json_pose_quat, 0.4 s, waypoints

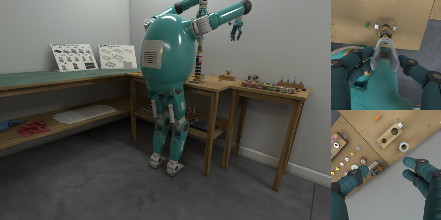R 536 -282 1139, -1 0 -100, 62 78 0, 56, tips 0 -37 145, 12 36 147, -12 36 147. L 211 -122 1181, 2 0 -100, 3 -100 0, 35, tips 0 26 145, 12 -26 147, -12 -26 147. Base. Camera -1218 -916 1074, 75 58 -32, 62 -78 3
{"right": {"position": [0.536, -0.282, 1.139], "rotation": [0.003, -0.330, -0.944, 0.001], "gripper": 0.056, "thumb": [0.000, -0.037, 0.145], "index": [0.012, 0.036, 0.147], "middle": [-0.012, 0.036, 0.147]}, "left": {"position": [0.211, -0.122, 1.181], "rotation": [0.001, -1.000, -0.014, -0.009], "gripper": 0.035, "thumb": [0.000, 0.026, 0.145], "index": [0.012, -0.026, 0.147], "middle": [-0.012, -0.026, 0.147]}, "base": [0.000, 0.000, 0.000]}

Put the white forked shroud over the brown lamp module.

{"right": {"position": [0.537, -0.281, 1.138]}, "left": {"position": [0.223, -0.120, 1.156], "rotation": [-0.004, -0.999, -0.036, -0.013], "gripper": 0.020, "thumb": [0.000, 0.020, 0.144], "index": [0.012, -0.021, 0.146], "middle": [-0.012, -0.022, 0.146]}}
